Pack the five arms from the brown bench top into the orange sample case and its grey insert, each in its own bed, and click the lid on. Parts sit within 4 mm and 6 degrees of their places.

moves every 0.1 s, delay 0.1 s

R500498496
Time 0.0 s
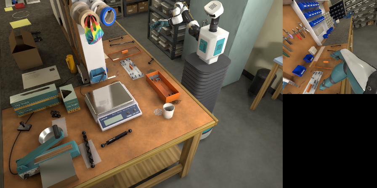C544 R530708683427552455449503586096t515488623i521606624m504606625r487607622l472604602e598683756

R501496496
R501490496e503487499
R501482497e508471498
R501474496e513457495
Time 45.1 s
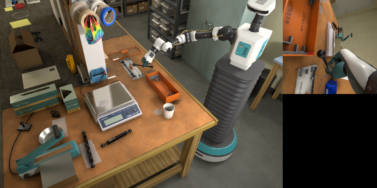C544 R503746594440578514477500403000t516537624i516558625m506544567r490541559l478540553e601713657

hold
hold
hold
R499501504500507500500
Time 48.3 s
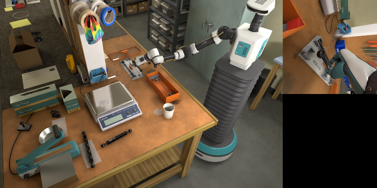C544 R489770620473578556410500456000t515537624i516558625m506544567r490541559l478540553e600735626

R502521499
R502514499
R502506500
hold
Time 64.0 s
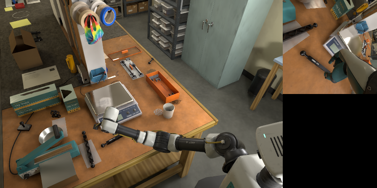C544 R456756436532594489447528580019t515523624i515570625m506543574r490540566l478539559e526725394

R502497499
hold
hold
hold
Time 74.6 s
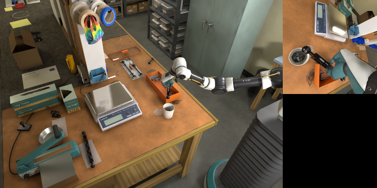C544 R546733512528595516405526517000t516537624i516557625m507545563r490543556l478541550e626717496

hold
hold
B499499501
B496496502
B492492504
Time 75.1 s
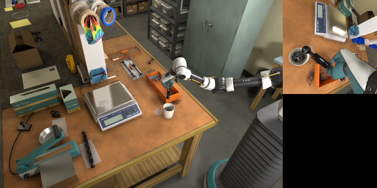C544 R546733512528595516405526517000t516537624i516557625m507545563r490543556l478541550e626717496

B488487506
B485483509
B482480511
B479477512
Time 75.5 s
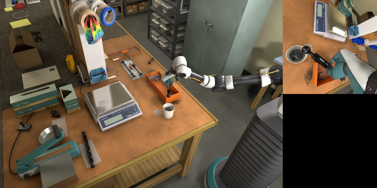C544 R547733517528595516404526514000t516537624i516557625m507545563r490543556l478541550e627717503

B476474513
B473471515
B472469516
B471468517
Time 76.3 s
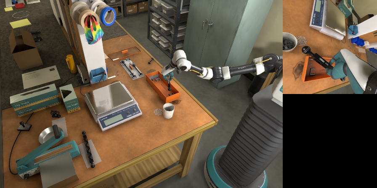C544 R548733534526595519403526505000t516537624i516557625m507545563r490543556l478541550e630717528

B472470516
B474472514
Rt500507498i502491497 B476474513
B479477512
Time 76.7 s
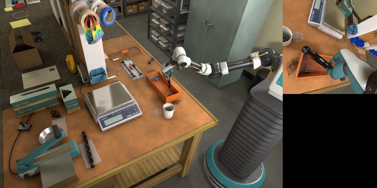C544 R548733542525595520403525501000t516537624i516557625m507545563r490543556l478541550e630717539

B482480510
B486484508
B489488507
B493492504
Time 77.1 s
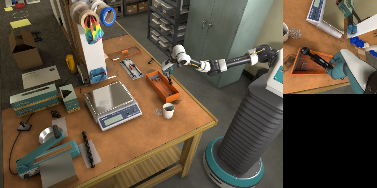C544 R548733548525595520403526499000t515537624i517556625m507545563r490543556l478541550e630717546

hold
hold
hold
hold
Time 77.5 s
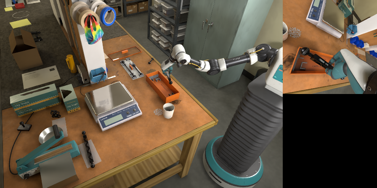C544 R548733548525595521403526499000t515537624i517556625m507545563r490543556l478541550e630717547

hold
hold
hold
Rt501508497i500493497
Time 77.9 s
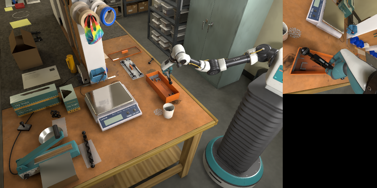C544 R548733548525595521403526499000t515537624i517556625m507545563r490543556l478541550e630717547

hold
hold
hold
R501507506500494500500
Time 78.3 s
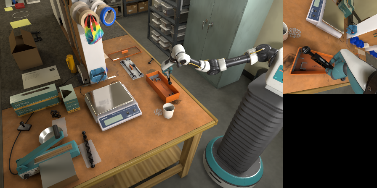C544 R548733548525595521403526499000t515537623i516556624m507545563r490543556l478541550e630717547

R500517512500487501500
R500522516500483501500
R500521515500483501500
R500521514500484501500
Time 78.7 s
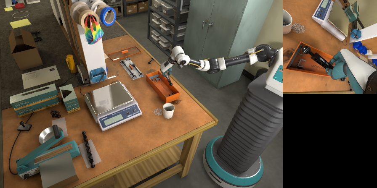C544 R547742553519595526406525479000t516537623i516556624m507545563r490543556l478541550e633720557

R500522514500484501500
R500521514500484501500
R501520514500485501500
R501512509500490500500
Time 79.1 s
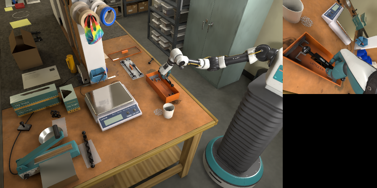C544 R546752559512595529412524458000t516538623i516556624m507545563r490543556l478541550e637722565

R502504504
hold
R502497499
hold
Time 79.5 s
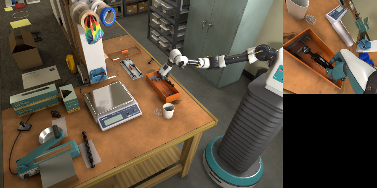C544 R546753560511595530414524455000t516538623i516556624m507545563r490543556l478541550e637722566

R503505500500501501500
R504518502502503502500
R504531502502504502500
R503536501
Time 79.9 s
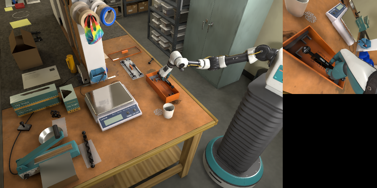C544 R546760561511594531412524458000t516538623i516556624m507545563r490543556l478541550e639725567

R502533500
R502526499
R502517499
R502513499
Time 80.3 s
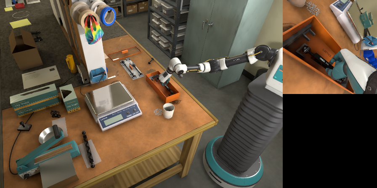C544 R547772561511594531412524459000t516538623i516556624m507545563r490543556l478541550e641729565

R502507500
R502502500t502507498
hold
hold
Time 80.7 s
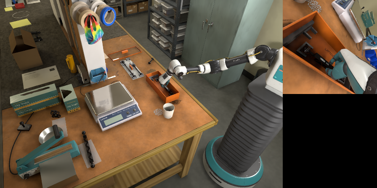C544 R547775561511594531412523459000t516537623i516556624m507545563r490543556l478541550e641729564

R502498499t501503499i501497499
Rt499500500i500500501
Rt500498500i500502500
Rt500496500i499504500
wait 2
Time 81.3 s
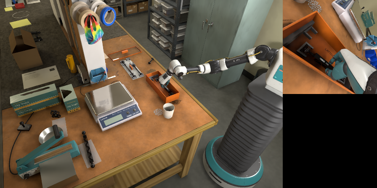C544 R546775561511594531412524459003t515534623i516560625m507545563r490543556l478541550e641730564

Rt500497500i500501500
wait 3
Rt500497501
hold
hold
R502484500
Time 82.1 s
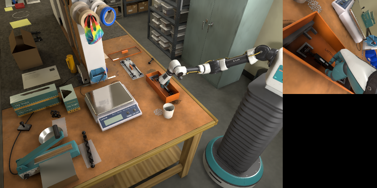C544 R546775561511594531412524459005t515533624i516561625m507545563r490543556l478541550e641729564

R500469499
R498456498t500498500
R497454495500500501500i500501500m500500502r500499502l500499501
R496455487498498506500i500502500m500498504r500498504l500499503
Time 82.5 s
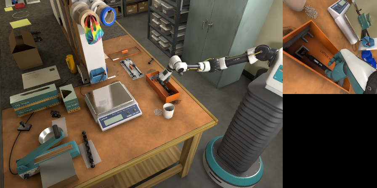C544 R545761560510595531412523459007t515531624i516561625m507545563r490543556l478541551e639725565

R496459479497496511500t500499500i500503500m500499508l501498506
R497465474496494515500m500500505r500499506
R497469472495494516500t500499501i499502501m500500503l501500502
R497470472495493516500m499500502r500500504l500500502
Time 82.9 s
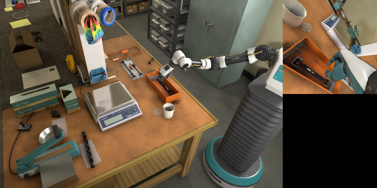C544 R542745549487596525413501451010t515529624i515565625m507544570r490541563l479540556e640725569

R497471472495493516500
R497471472495494516500m500500502r500500502
R497473474495495515500m500500502l501500502
R498481482497496510500m500500502r500500502
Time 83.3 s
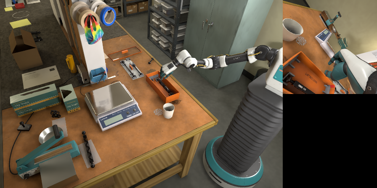C544 R540735539467593518419482445010t515529625i515566626m506543572r490541565l478539558e642726572

Rm500500502
Rt500499500l500500501
Rm500500501
hold
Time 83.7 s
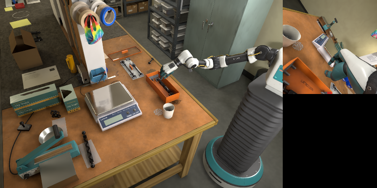C544 R539733537464592517420479444011t515529625i515565626m506543574r490541566l479539560e642726572

B502502499
B507507498
B515515496
B523524493
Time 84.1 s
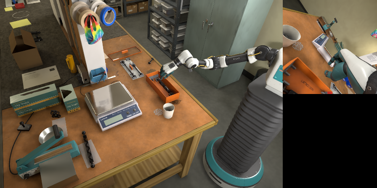C544 R539733536464592516420478444011t515528625i515565626m506543574r490541566l479539560e642726568

B531532491
B537538489
B542542488
B546546486
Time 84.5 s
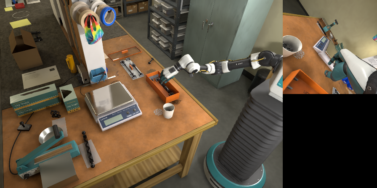C544 R537733519464592518418478447011t515528625i515565626m506543574r490541566l479539560e642726549

B548548486
B548548486
B548548486
B544545486
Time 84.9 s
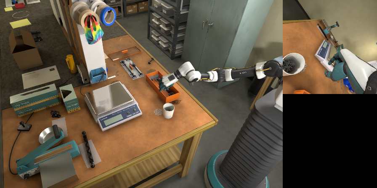C544 R534733498465592520416479450011t515528625i515565626m506543574r490541566l479539560e640726526

B541542487
B536536489
B530530492
B523523494
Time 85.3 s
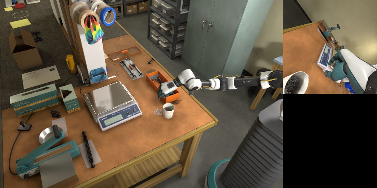C544 R531733483466592521414479453011t515528625i515565626m506543574r490541566l479539560e638726507

B514514496
B506506498
hold
hold
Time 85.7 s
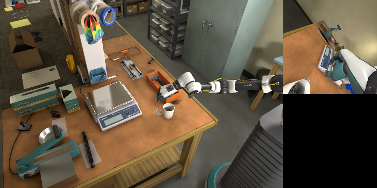C544 R530734480466592521414479454011t515528625i515565626m506543574r490541566l479539560e637725503

hold
hold
hold
hold
